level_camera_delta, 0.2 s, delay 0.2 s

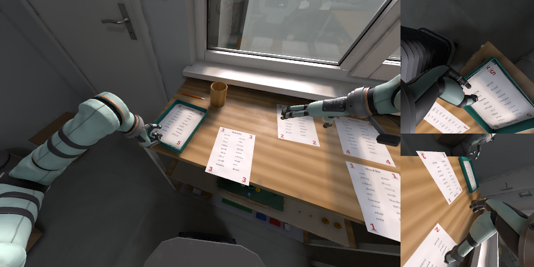R 310 321 277, 14 93 35, -93 0 36, 81, tips 13 -20 99, 18 98 99, 3 98 100. L -160 379 292, 41 53 74, 6 -83 56, 10, tips 13 -23 104, 13 -55 105, 5 -37 62. Base. Head 6 36. Camera 450, -3 80 59, 100 3 0

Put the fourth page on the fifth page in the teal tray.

R500500501t500500500i500499500m500500500 L498452496500500500501t500500500i500499500m500500500 B500500500
